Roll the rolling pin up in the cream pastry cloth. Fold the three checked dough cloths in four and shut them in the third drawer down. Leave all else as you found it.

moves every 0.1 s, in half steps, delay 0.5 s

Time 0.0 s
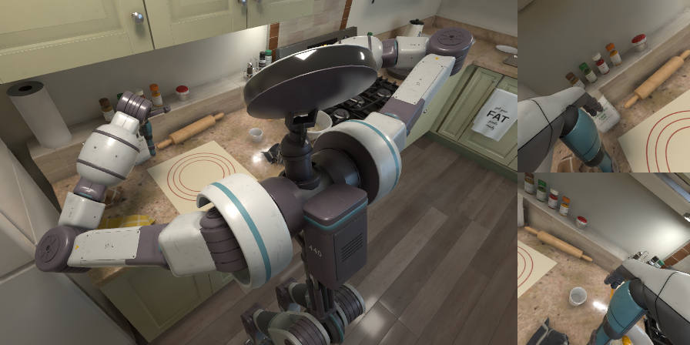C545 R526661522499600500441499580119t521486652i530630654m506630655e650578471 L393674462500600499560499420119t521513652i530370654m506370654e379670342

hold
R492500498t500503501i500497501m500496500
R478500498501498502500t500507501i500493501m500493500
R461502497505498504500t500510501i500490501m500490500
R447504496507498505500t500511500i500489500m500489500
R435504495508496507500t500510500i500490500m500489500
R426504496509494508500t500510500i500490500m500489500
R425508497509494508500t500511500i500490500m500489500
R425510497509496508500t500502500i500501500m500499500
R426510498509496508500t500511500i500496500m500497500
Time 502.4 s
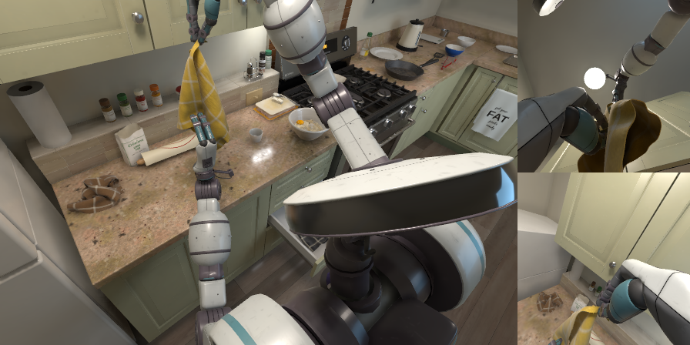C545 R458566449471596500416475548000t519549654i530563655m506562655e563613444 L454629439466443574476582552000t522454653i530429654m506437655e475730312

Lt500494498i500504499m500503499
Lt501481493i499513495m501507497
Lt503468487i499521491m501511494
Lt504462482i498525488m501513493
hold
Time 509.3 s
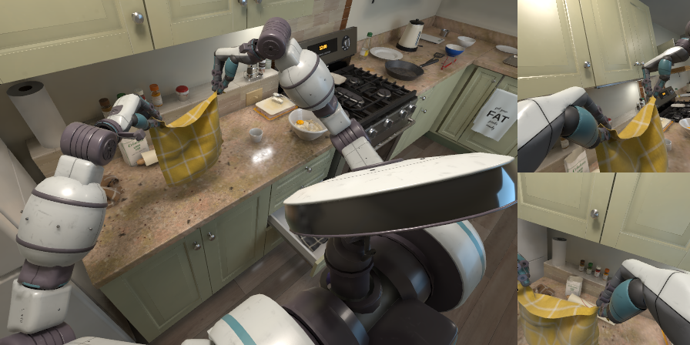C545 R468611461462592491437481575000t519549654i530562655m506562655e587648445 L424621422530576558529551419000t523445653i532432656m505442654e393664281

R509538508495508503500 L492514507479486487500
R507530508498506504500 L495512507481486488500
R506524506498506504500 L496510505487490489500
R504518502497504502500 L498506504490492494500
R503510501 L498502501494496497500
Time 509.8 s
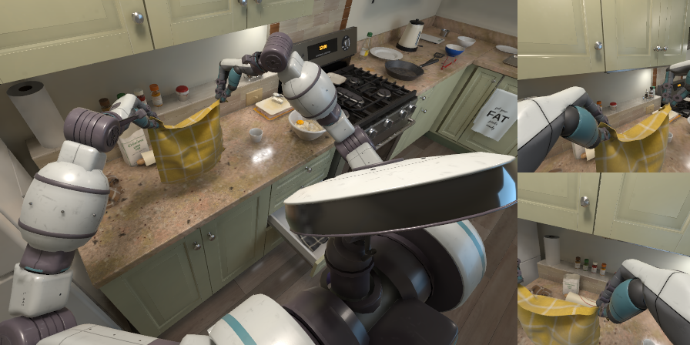C545 R471620463459591489443483581000t519549654i530562655m506562655e593655443 L422625424534581547547528417000t523445653i532432656m506442654e392659287

hold
hold
hold
hold
hold
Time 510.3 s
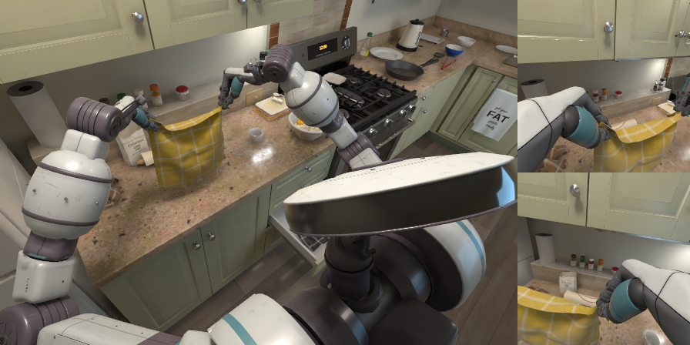C545 R472626464456589489447484583000t519549654i530562655m506562655e597659442 L421627425537583541556515418000t523445653i532432656m506442654e393656292

hold
hold
hold
R511500491 L509500492
R522500483499500498500 L521502484498500501500
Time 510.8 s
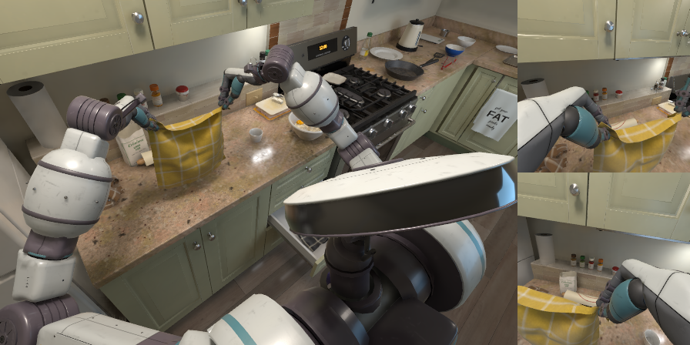C545 R472626464456589489447484583000t519549654i530562655m506562655e597659442 L421627424537583541556515418000t523445653i532432656m506442654e393656292

R536502475 L534502471
R545502470500500496500 L543502466496500500500
R549508465500498496500 L546508463494500501500
R548510466497498495500 L545510465494500501500
R543516471497498495500 L538516469494500501500e496496489
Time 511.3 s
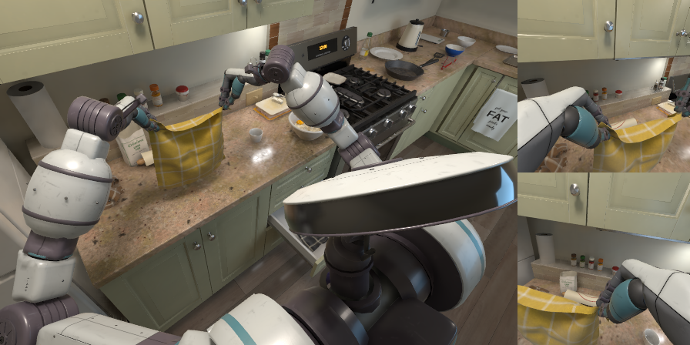C545 R474626463457589489447485583000t519549654i530562655m506562655e599659442 L423627423537584540556514418000t523445653i532432656m506442654e392656291

R537516477497498495500 L532516475494500501500e497494490
R529520482497498495500 L526518481494500501500
R523522487496498493500 L523518484494500501500
R516524491496498493500 L516524491493500499500
R510524497497498495500 L509524495494500501500
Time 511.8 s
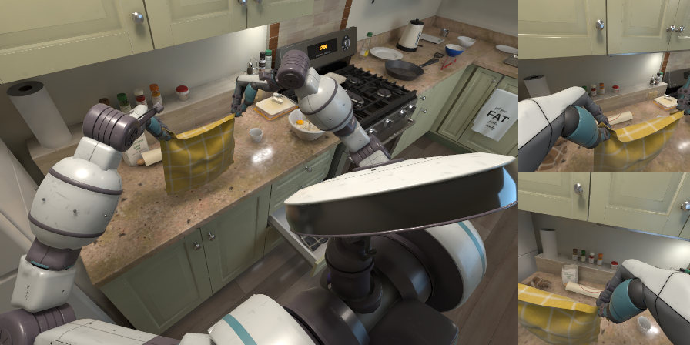C545 R486628455460591488446487583000t519549654i530562655m506562655e609660440 L434630414536585537556512418000t523445652i532432656m506442654e392656288

R503530501 L501532502496500500500
R496538505499498498500 L497538506
R493542511 L493542511
R488542516 L487540514
R486538520 L484538521
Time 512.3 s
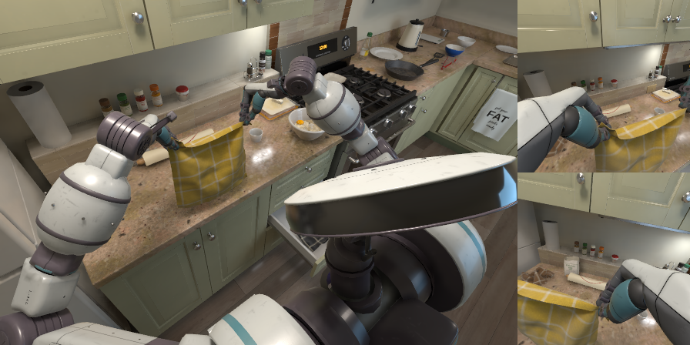C545 R492634451464592485444491582000t519549654i530562655m506562655e615661438 L439635410535588533557509418000t523445652i532432656m506442654e392657286

R482536522 L483536523
R480532525 L483532526
R479530528 L479530528
R478528531 L476528530
R477528532 L474528531
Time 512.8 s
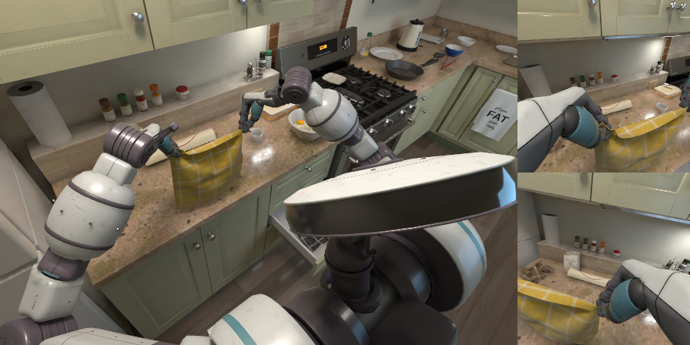C545 R490643454465592484443492582000t519549654i530562655m506562655e617665437 L437644413535588532556508418000t523445652i532432656m506442654e393661285

R475528533 L475526533
R475528533 L475526533e503504510
R477528532e488506500 L477528532
R478528531 L478530531
R480528530 L479528528
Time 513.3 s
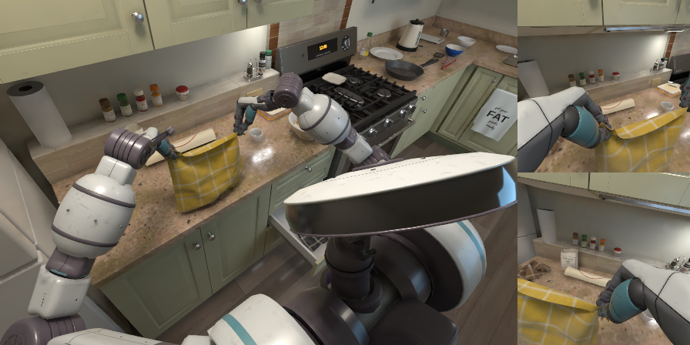C545 R485651461465592484443493582000t519549654i530562655m506562655e614669436 L432652420535588532556507418000t523445652i532432656m506442654e394665286

R479532528 L479530528
R479532528 L479532528
R481532527 L479534528
R481532527 L480532525
R481532527 L480532525
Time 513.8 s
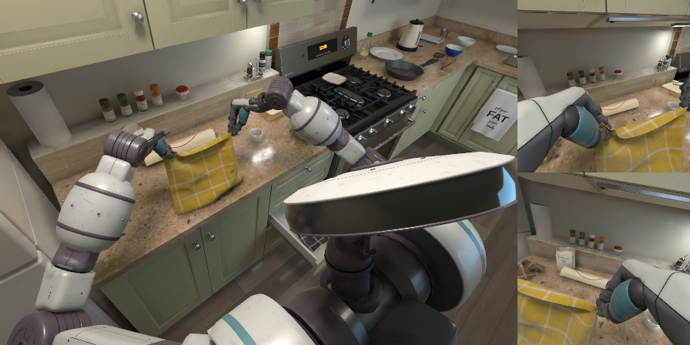C545 R478659470465592484443493582000t519549654i530562655m506562655e609672436 L425660429535588532556507418000t523445652i532432656m506442654e396668290

R480532525 L480532525
R480532525 L481534527
R481534527 L481532527
R483532526 L481532527
R483530523 L481530522
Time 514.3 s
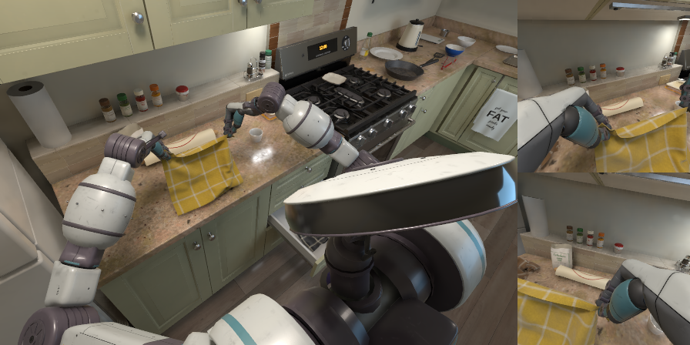C545 R473668477465592484443493582000t519549654i530562655m506562655e605675435 L420669436535588532556507418000t523445652i532432656m506442654e398671293

R484526521 L486528520
R488522516 L488524516
R493516511 L493516511
R496508505 L496508505
L498502501
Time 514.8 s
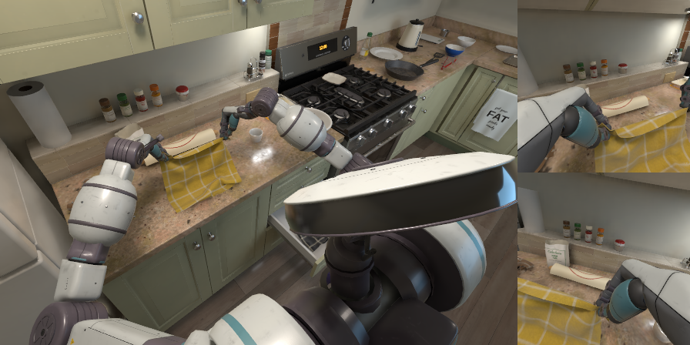C545 R468676484465592484443493582000t519549654i530562655m506562655e600678434 L415677443535588532556507418000t523445652i532432656m506442654e401674296

hold
hold
hold
L500498500
R502492499 L501490497
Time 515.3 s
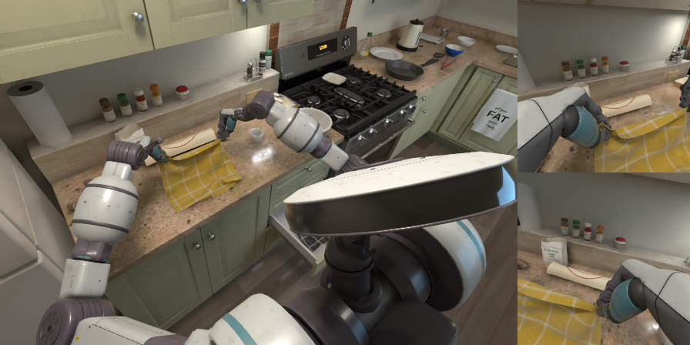C545 R466680486465592484443492582000t519549654i530562655m506562655e599679434 L413681445535588532556508418000t523445652i532432656m506442654e402675298

R502480496 L502480496
R505466493 L505468493e490482499
R508458491 L508458491
R511450487 L510450485
R512446484e507474512 L512446484
R513446483 L513448483
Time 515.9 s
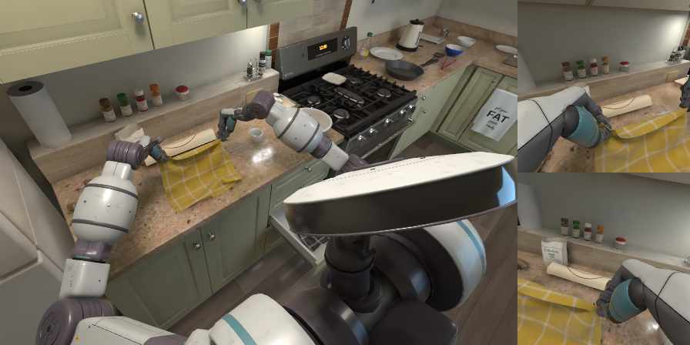C545 R466679486465592484443492582000t519549654i530562655m506562655e599679434 L413680445535588532556508418000t523445652i532432656m506442654e402675298

R513448483 L515448482
R514452480 L516448479
R515450478 L515452478
R518454478 L515456478
R517456477 L517454477
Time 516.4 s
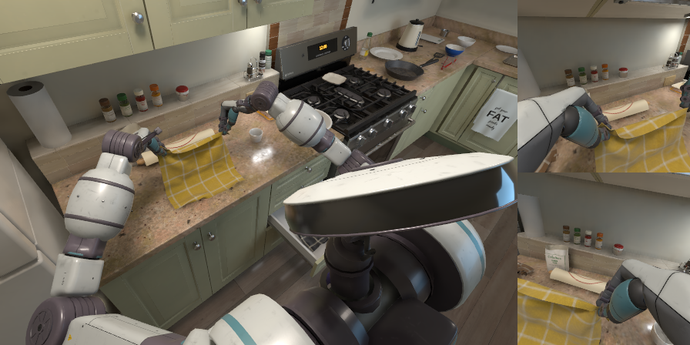C545 R469666482465592485443492582000t519549654i530562655m506562655e600673437 L415667441535588533557508418000t523445652i532432656m506442654e399669297

R518456476 L518454476e490474494
R519452473 L520454475
R523452471 L523454471
R523454468 L525454467
R525454467 L526454465
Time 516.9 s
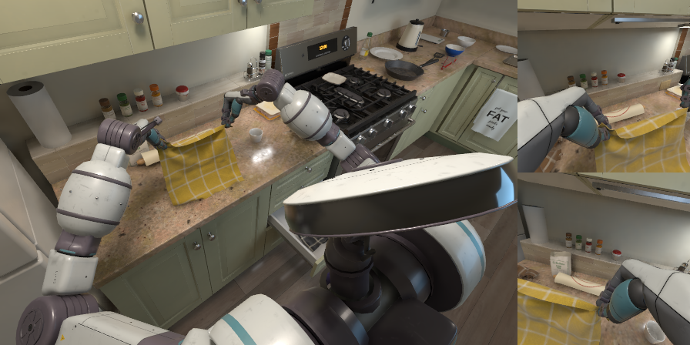C545 R473653477465592485443492582000t519549654i530562655m506562655e601669438 L420654436535588533557508418000t523445652i532432656m506442654e397665297

R526454465 L526456465
R528460464 L528458464
R528464464 L529462463
R528470461 L528470461
R528476461 L528478461
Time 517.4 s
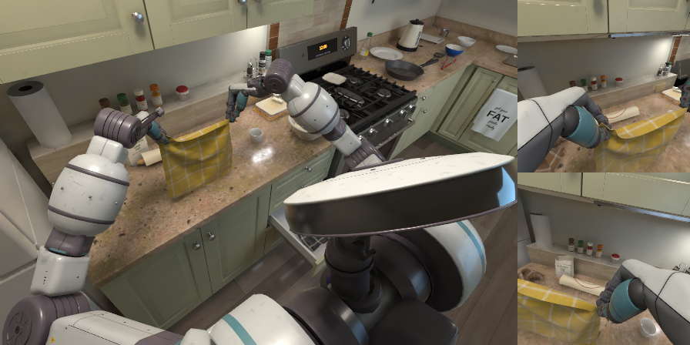C545 R478642470465592485443492582000t519549654i530562655m506562655e603665439 L425643429535588533557508418000t523445652i532432656m506442654e395660295

R528484461 L528484461
R530490460 L530490460
R533496456 L534496458e492494477
R535500453e538496494 L536502454
R538504449 L536504450
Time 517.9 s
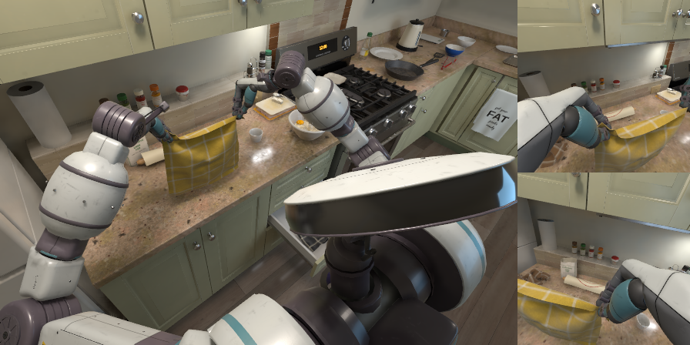C545 R486632459465592485443492582000t519549654i530562655m506562655e608661440 L433633418535588533557508418000t523445652i532432656m506442654e393656292

R539504448 L538504446
R540506445 L540508445
R541508447 L541510447
R539510451 L539510451
R536512454499500498500 L533510453
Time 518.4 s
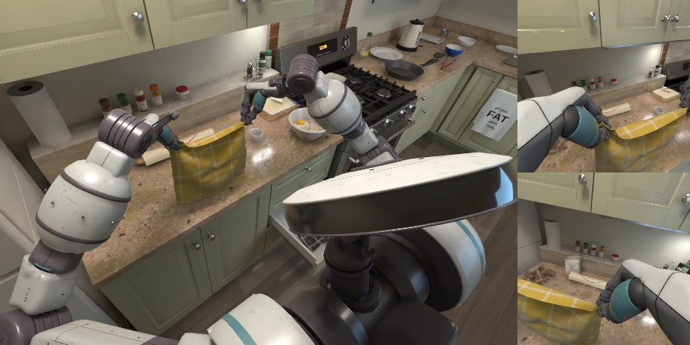C545 R495631447465592485443491582000t519549654i530562655m506562655e617660439 L442632407535588533557508418000t523445652i532432656m506442654e391655286

R528512461 L530512460
R522514467 L525514467
R517518477 L518518478
R512524484 L510524485
R507536489 L508536491
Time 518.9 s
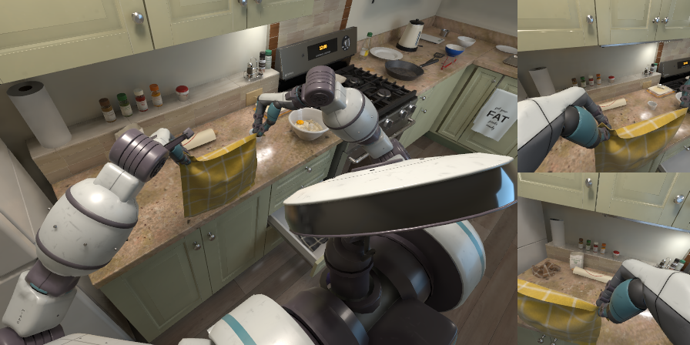C545 R505634434464592485443491582000t519549654i530562655m506562655e627660435 L452635393535588533557508418000t523445652i532432656m506442654e390657279

R507548492 L505548493
R506554494 L504556495e505524468
R504552495 L502554496
R501544497 L502544496
R500534500 L501532497
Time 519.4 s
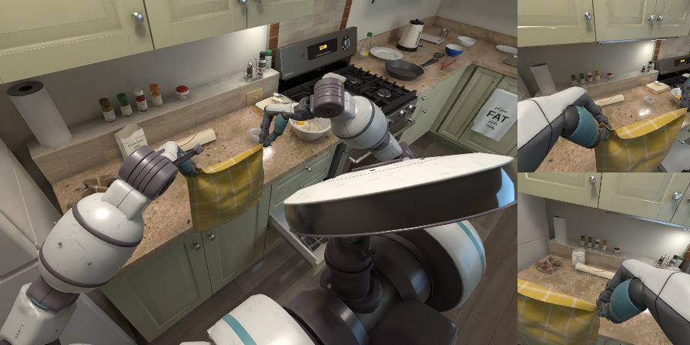C545 R509640428465592485443492582000t519549654i530562655m506562655e634662432 L456640387535588533557508418000t523445652i532432656m506442654e390660274

R500518500 L500518500
hold
hold
hold
L498500501
